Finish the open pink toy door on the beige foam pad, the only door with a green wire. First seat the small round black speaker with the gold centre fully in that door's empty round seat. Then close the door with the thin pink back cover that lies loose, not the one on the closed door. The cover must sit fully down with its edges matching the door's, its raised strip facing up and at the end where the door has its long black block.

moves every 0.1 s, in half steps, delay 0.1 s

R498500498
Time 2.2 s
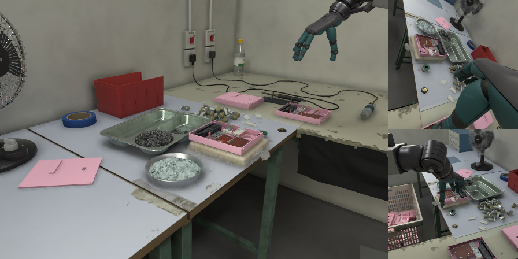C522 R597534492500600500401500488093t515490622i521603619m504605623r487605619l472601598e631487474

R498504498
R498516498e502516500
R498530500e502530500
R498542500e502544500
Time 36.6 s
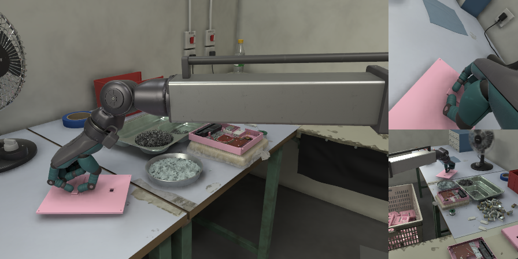C522 R439588384500600500401500489000t518536605i519558604m507533570r492529565l483531557e491537387

R500468500
R500470500
R500476500
Rt499506495r500500498
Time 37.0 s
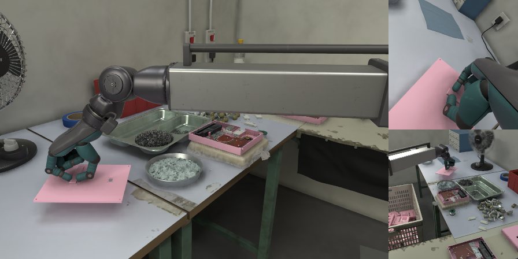C522 R439581384500600500401500489000t518536605i519558604m507533570r492529565l483531557e491532387

R498496502
hold
hold
Ri501494497l501500503
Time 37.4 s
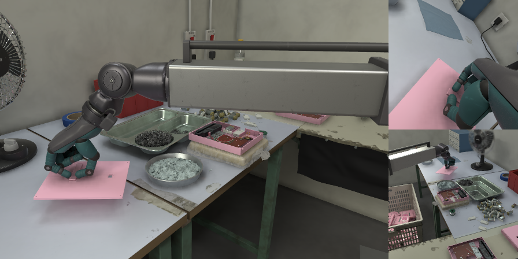C522 R439581384500600500401500489000t518536605i519558604m507533570r492529564l483531557e491531387

hold
hold
hold
Rl501500502
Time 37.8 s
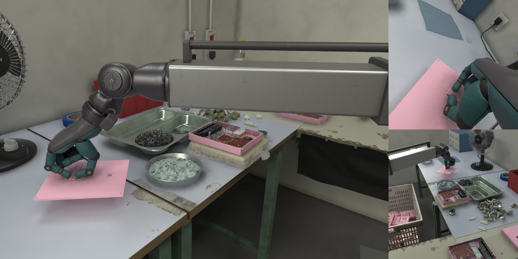C522 R439581384500600500401500489000t518536605i519558604m507533570r493529564l483530558e491532387

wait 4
R511486507498504502500
R522470518498508504500
R533458529500512504500
R542454538500516504500
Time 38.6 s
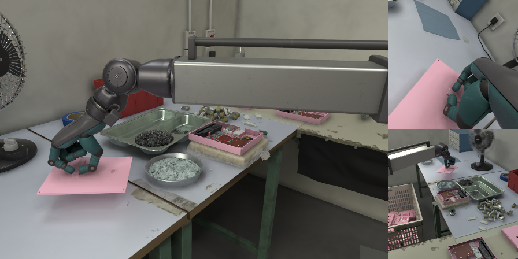C522 R443575388498600500400498494000t518536605i519558604m507533570r493529564l483530558e496527389

R555462549498518504500
R566476557498520502500
R570490559500520500500
R571496561502520500500
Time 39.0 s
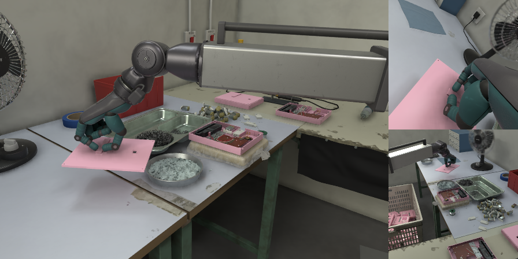C522 R456570400495600500401495509000t518536605i519558604m507533570r493529564l483530558e511523395

R571500563500520500500
R571500563500520498500
R571500561502520498500
R571500561502520498500
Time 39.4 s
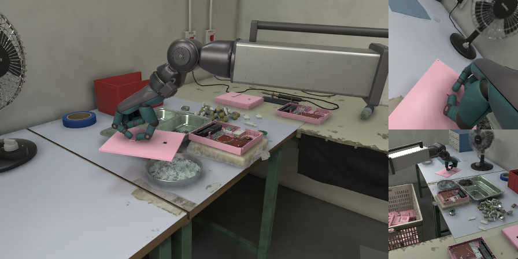C522 R470570412495600500403495522000t518536605i519558604m507533570r493529564l483530558e526523403

R571500563500520498500
R571500561500520498500
R571500563502520498500
R571498561502520500500
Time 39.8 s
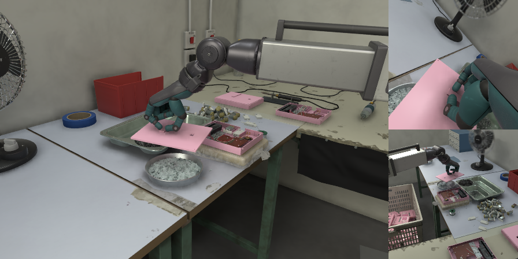C522 R488570427495600501408495538000t518536605i519558604m507533570r493529564l483530558e540523410

R569498561500520500500
R569500561500518498500
R571502563500520498500
R571502561502520498500
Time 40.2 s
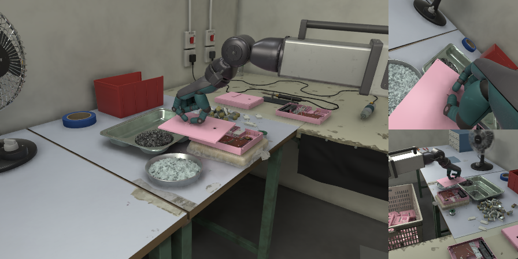C522 R501570439495600501413495550000t518536605i519558604m507533570r493529564l483530558e554523417

R566510557502516498500
R558518550500510498500
R547524541
R533524529
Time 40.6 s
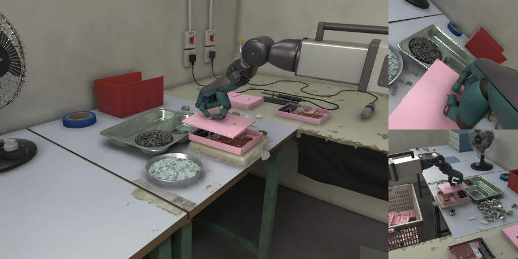C522 R516572451496600502419496558000t518536605i519558604m507533570r493529564l483530558e564526424

R516516514
hold
hold
hold
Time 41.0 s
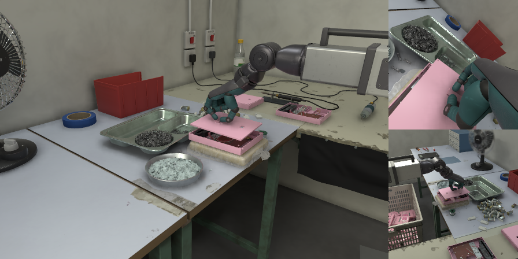C522 R519575454496600502419496558000t518536605i519558604m507533570r493529564l483530558e566527426

hold
hold
hold
R498500498
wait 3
R498510498502502502500
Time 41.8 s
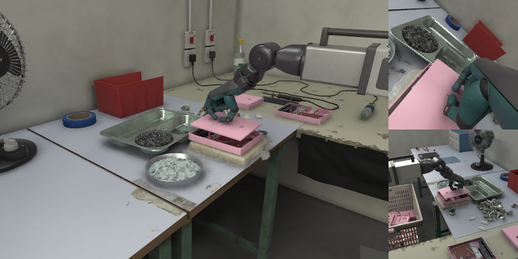C522 R519575454496600502419496559000t518536605i519558604m507533570r493529564l483530558e566527426

R500520496
R499520494502502502500
R499516494
R499510494
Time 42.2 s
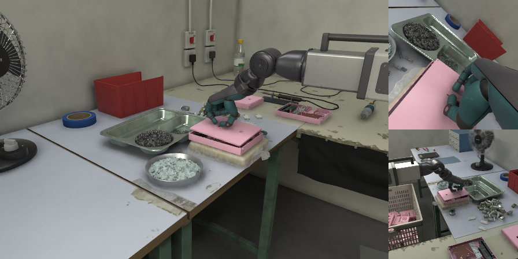C522 R519579453495600503420494560000t518536605i519558604m507533570r493529564l483530558e567531424

R499504494
R499502494
R499502494498500498500
R500504496496500498500
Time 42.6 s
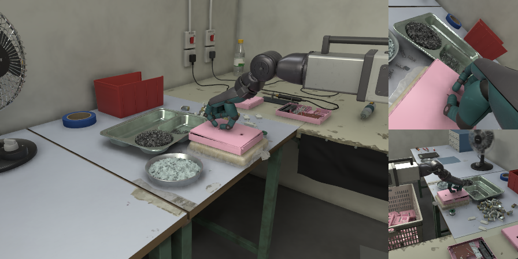C522 R519580452495600503420494560000t517536604i519558604m507533570r493529564l483530558e567532423

R498506500494500499500
R498508500492500499500
R498508500492500499500
R500506500
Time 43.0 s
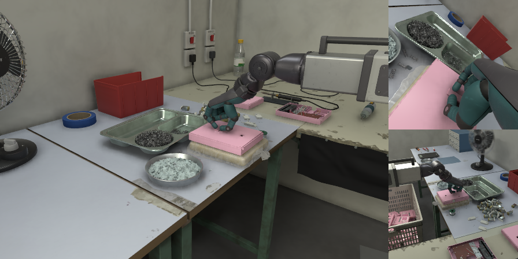C522 R519581452496600497420498560000t517536604i519558604m507533570r493529564l483530558e566532425

R500504502498500498500
R498504500
hold
hold
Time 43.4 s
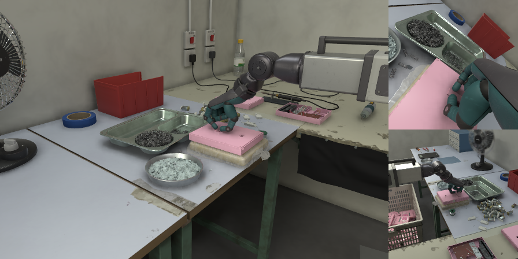C522 R519582452496600497420499560000t517536604i519558604m507533570r493529564l483530558e566532426

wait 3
R500502500t500503498i501497499r500500499l500500501
R500500500t500501500i500499500r500500501l501500500
Rt500499500i500501500r499500500l501500500
R498498498r500500499l501500500
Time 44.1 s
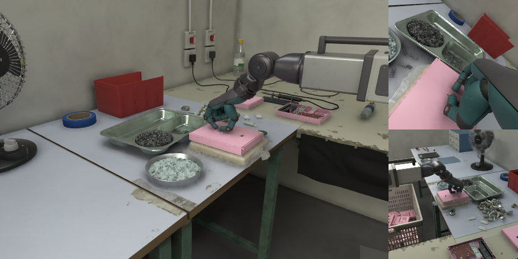C522 R519581452497600496420499560000t517536604i519558604m507533570r493529565l483530558e566532426

R498496498t500498500i500502500r500500499
R498490500t500497500i499504501m500500503r500500503l500500502
R498474500t500494500i499506501m500501510r499500503l499502505
R498458500500500502500t500492501i499509501m500501511r499502509l500501507
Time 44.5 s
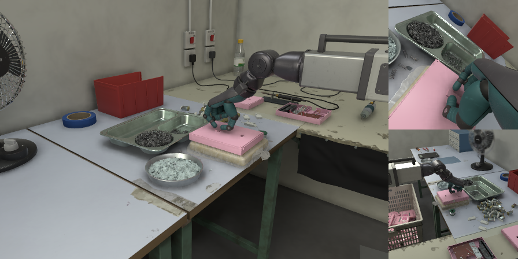C522 R519577452496600497420499560002t517531604i518564605m507533576r492529568l482531561e566530426

R500440498505500508500t499490500i499510500m500501506l500501505
R502428498509500513500t499490502i499511500m499501503r499501505l501500506
R502430496512500519500t498490502i498511500m499503506r499501504
R502438496517500524500t499492502i499508501l500501502
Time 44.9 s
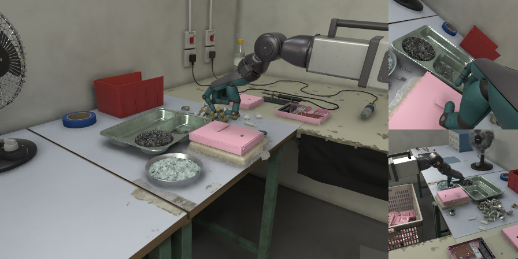C522 R519562452485599504421486559023t516518606i516577605m506535583r491531576l482531568e570521423

R502444498519500528500m500502505r500501503l500501502
R502446498517500528500l500501502
R502454498515500525500
R502466498512500519500l500501502
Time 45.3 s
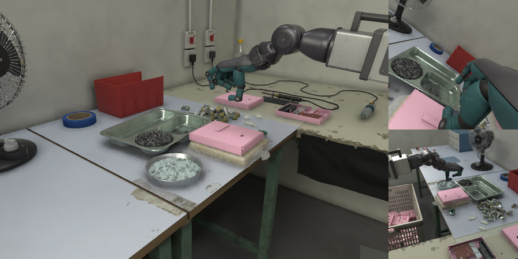C522 R519551452467593516426464556028t516515607i516580606m506536586r491531578l482532569e578518418

R500482498507500511500
R498494498
hold
hold
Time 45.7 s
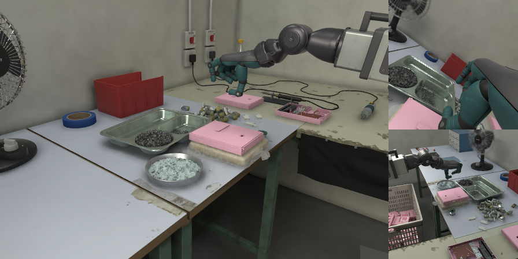C522 R519550452464591517427460555028t516515607i516580606m506536586r491532578l482532570e580518416

hold
hold
hold
hold
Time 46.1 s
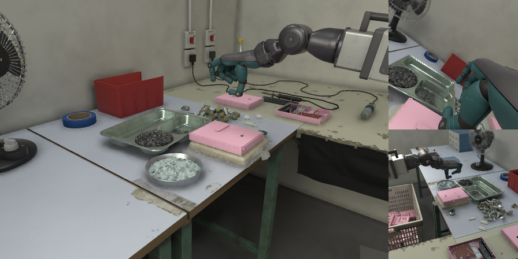C522 R519550452464591517427460555028t516515607i516580606m506536586r491532578l482532570e580518416

hold
hold
